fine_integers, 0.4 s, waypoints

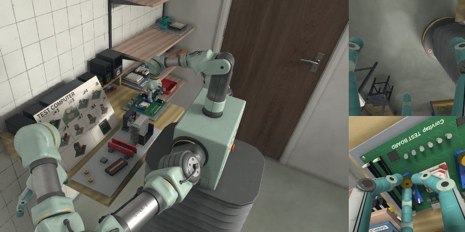R 475 -536 49, 0 0 -100, 84 54 0, 17, tips 0 -16 145, 14 9 146, -14 8 146. L 329 427 307, -1 0 -100, 30 -95 0, 142, tips 0 82 147, 71 -41 147, -71 -41 147. Base. Camera -89 765 1011, 24 -76 -60, -92 -38 12
47534,-53588,4938,14992,27588,-52,1684,0,-1617,14529,1445,870,14555,-1399,819,14623,32897,42700,30734,-31034,-4783,80,14210,0,8200,14657,7109,-4105,14653,-7109,-4104,14653,0,0,0

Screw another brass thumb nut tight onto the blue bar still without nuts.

47523,-53587,5054,-785,31391,-33,1483,0,-1597,14506,1451,732,14510,-1199,818,14523,32866,42742,30731,-31048,-4784,76,14210,0,8202,14656,7109,-4106,14652,-7109,-4104,14653,-62,-38,-5
